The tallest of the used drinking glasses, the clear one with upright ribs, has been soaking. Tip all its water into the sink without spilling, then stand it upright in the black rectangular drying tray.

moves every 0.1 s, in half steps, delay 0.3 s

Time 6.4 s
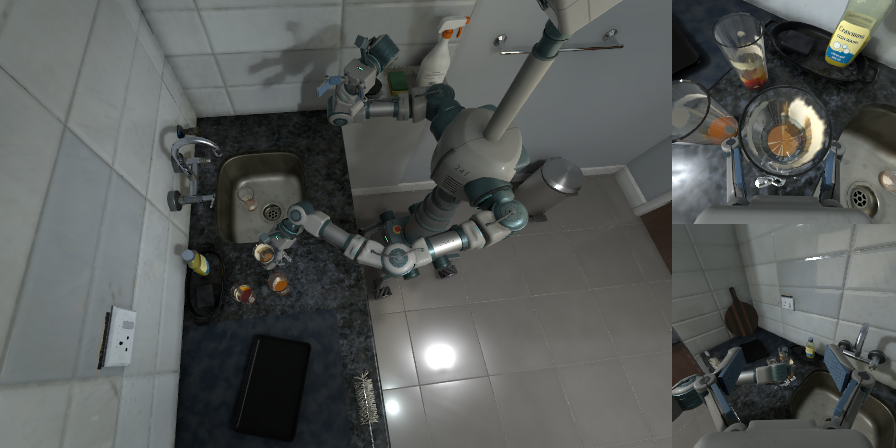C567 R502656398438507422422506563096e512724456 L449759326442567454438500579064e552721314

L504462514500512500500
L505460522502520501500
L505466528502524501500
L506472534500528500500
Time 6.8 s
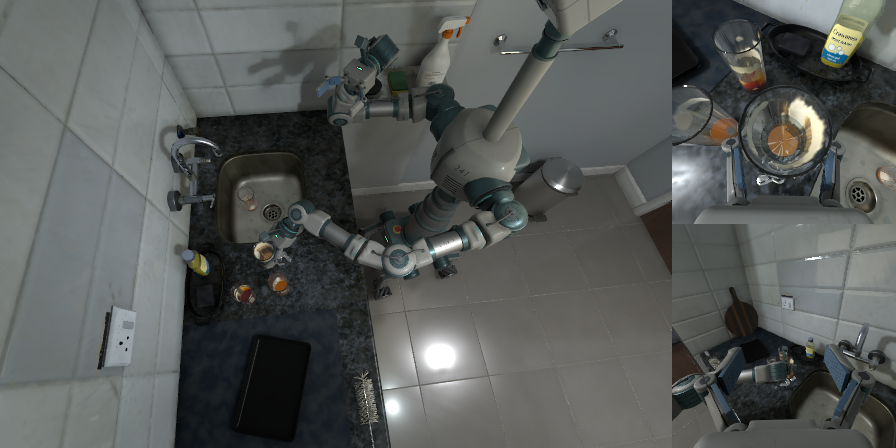C567 R502656398438507422422506563096e512724456 L449755327440567457442501582064e553719312

L505474538499532502500
L505478541499532502500
L505482541500532500500
L505484541500532500500
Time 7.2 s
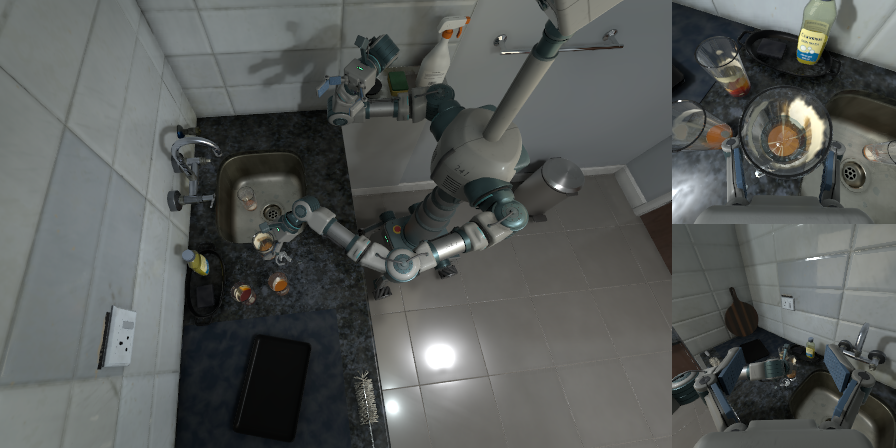C567 R502656398438507422422506563096e512724456 L449750333433567468457500590064e554718309

L505486544502532501500
L507490548502532501500
L508490546500532500500
L507490548500532500500
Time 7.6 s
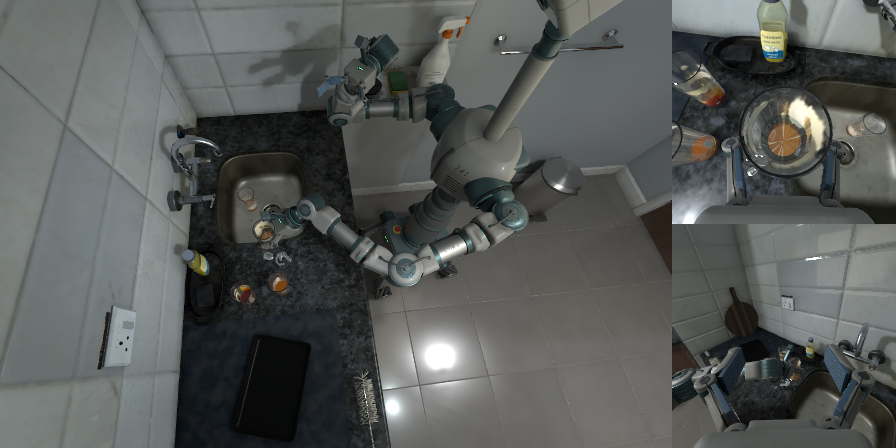C567 R502656398438507422422506563096e512724456 L449747344427567487483500599064e555717306

L505492549500532500500
L507494553500532500500
L509494555502532501500
L508496559502532501500
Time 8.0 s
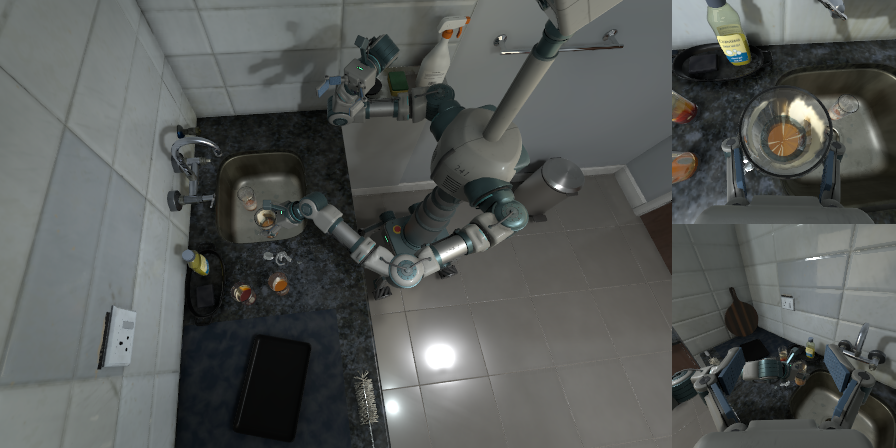C567 R502656398438507422422506563096e512724456 L450746353426567503504500600064e555717305

L509498563500532500500
L510500569500532500500
L510500572500530500500
L512504578500528500500
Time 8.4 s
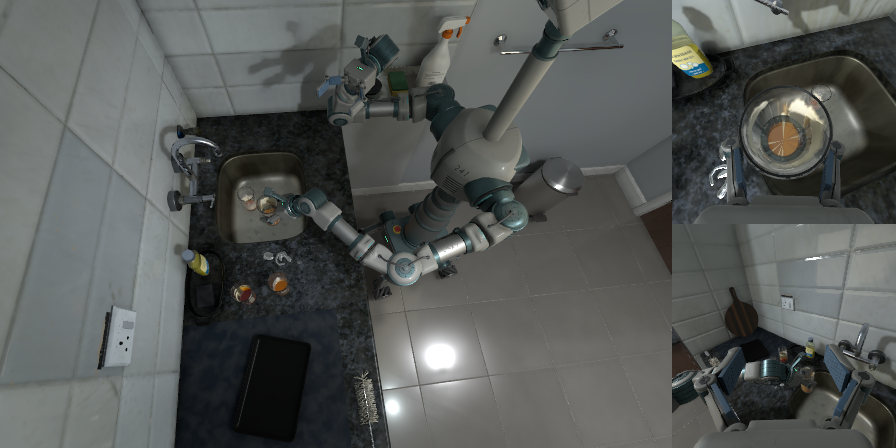C567 R502656398438507422422506563096e512724456 L450746366428567521528500596064e555718307

L512506581500526500500
L512506578500522500500
L510504569502516501500
L510504556502508501500
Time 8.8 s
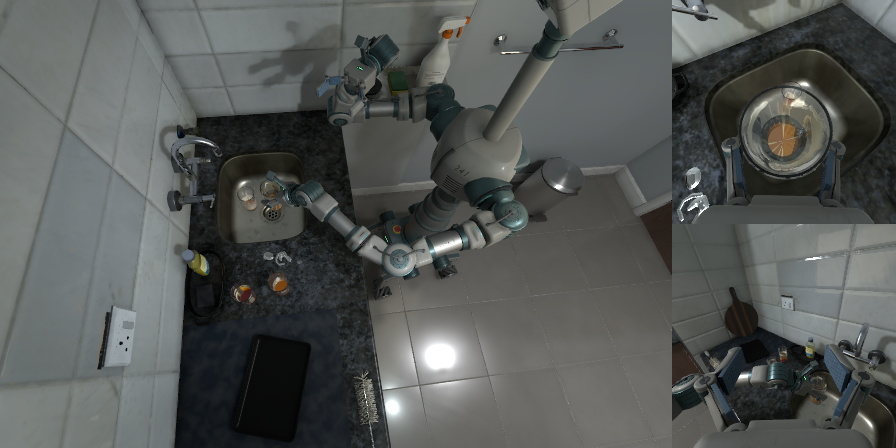C567 R502656398438507422422506563096e512724456 L452748382435567536548500588064e552719314

L509504542500504500500
L508500528
L507498516
L506496505
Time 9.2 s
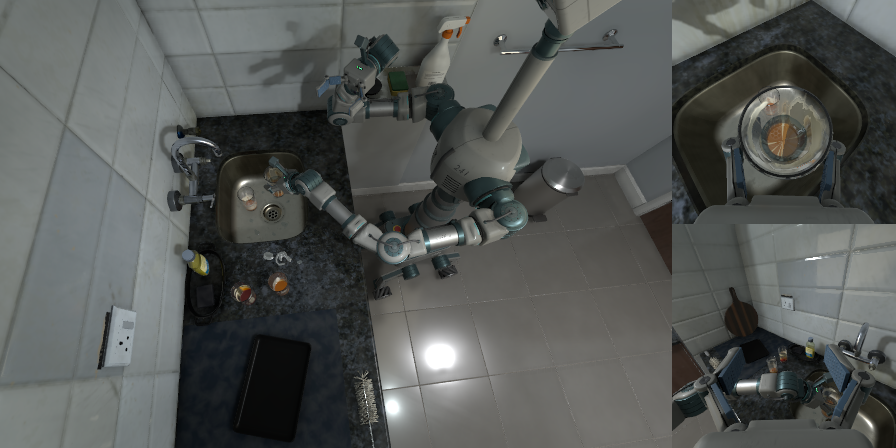C567 R502656398438507422422506563096e512724456 L453750397439567542557500582064e549721323

hold
hold
hold
hold
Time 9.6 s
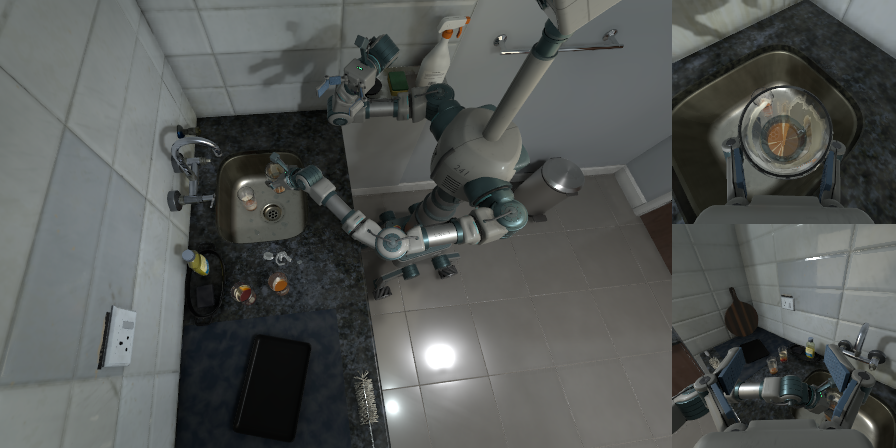C567 R502656398438507422422506563096e512724456 L453751400439567543557500582064e549721326

hold
hold
L505494497
hold
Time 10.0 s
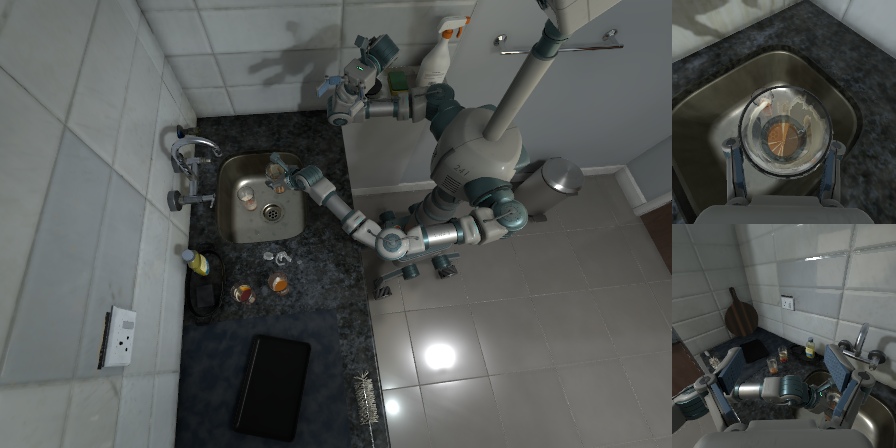C567 R502656398438507422422506563096e512724456 L453751400439567543557500582064e549721326

hold
hold
L504494501503498500500
L502494504507494498500
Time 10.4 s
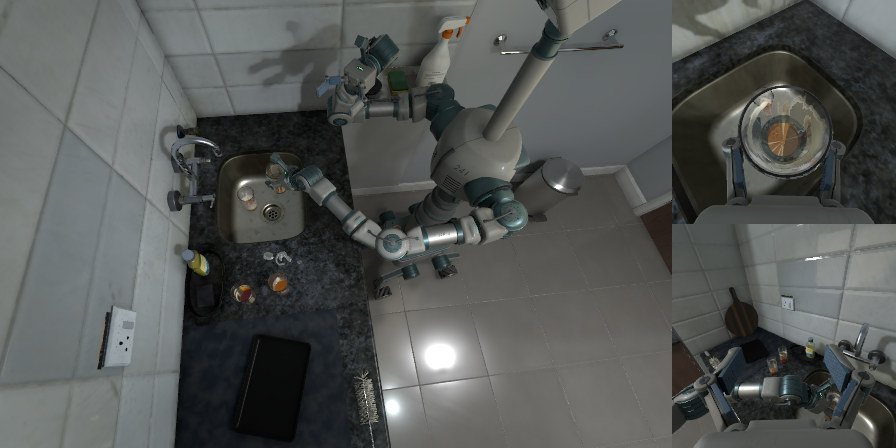C567 R502656398438507422422506563096e512724456 L453751400439567543557500582064e549721326

L502494507511488493500
L504494508515484492500
L505494510519480490500
L504494508523478488500
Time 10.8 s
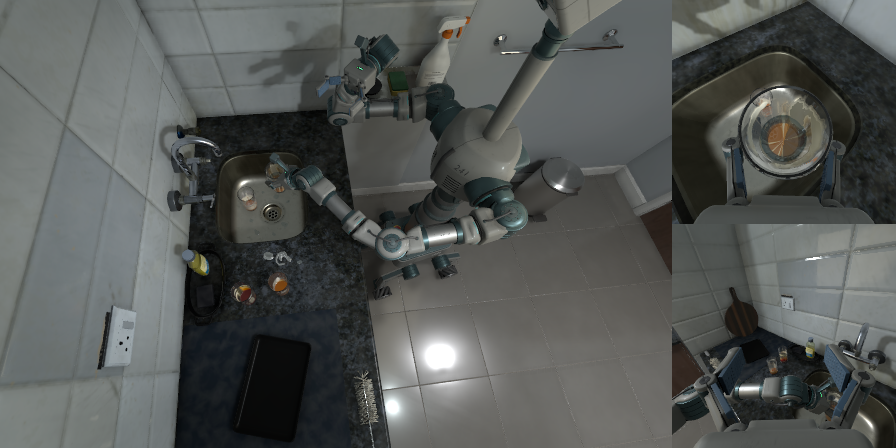C567 R502656398438507422422506563096e512724456 L453751400439567543555496584064e549721326

L502494510524476487500
L501494508524476487500
L501494508524476487500
L502494507526478488500
